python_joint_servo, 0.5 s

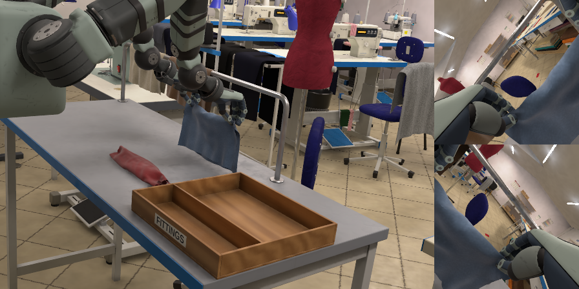R joints 127 9 34 110 36 37 2, 585 -99 977, 34 1 -94, 94 2 34, 0, tips 13 36 103, 17 46 105, 4 46 105, -10 41 101. L joints 125 11 38 109 39 36 0, 588 95 978, 33 -1 -94, -94 2 -33, 0, tips 13 -36 103, 17 -47 105, 3 -48 104, -10 -49 101. Torso joints 749. Base. Camera -320 -1207 1354, 59 75 -30, 80 -59 9
right.servo_j([2.219, 0.154, 0.598, 1.919, 0.628, 0.638, 0.035])
right.gripper.move(0.000)
right.move_thumb(0.013, 0.036, 0.103)
right.move_index(0.017, 0.046, 0.105)
right.move_middle(0.004, 0.046, 0.105)
right.move_ring(-0.010, 0.041, 0.101)
left.servo_j([2.186, 0.196, 0.663, 1.897, 0.672, 0.629, -0.009])
left.gripper.move(0.000)
left.move_thumb(0.013, -0.036, 0.103)
left.move_index(0.017, -0.047, 0.105)
left.move_middle(0.003, -0.048, 0.104)
left.move_ring(-0.010, -0.049, 0.101)
torso.move(0.749)
base.move(0.000, 0.000, 0.000)

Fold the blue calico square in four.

right.servo_j([2.164, 0.130, 0.585, 1.965, 0.656, 0.727, 0.095])
right.move_thumb(0.014, 0.042, 0.101)
right.move_index(0.017, 0.041, 0.103)
right.move_middle(0.004, 0.045, 0.104)
left.servo_j([2.136, 0.186, 0.639, 1.950, 0.671, 0.727, 0.030])
left.move_thumb(0.013, -0.042, 0.101)
left.move_index(0.017, -0.042, 0.103)
left.move_middle(0.003, -0.047, 0.103)
